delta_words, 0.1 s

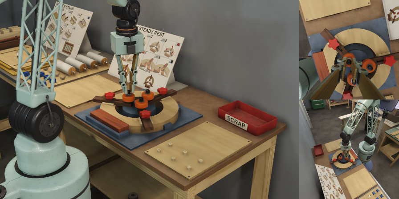R -95 706 1611, 0 100 0, 94 0 35, 17. Camera 827, 0 43 90, 100 1 0

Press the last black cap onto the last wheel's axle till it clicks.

R down 3 tipaway 0 close 8
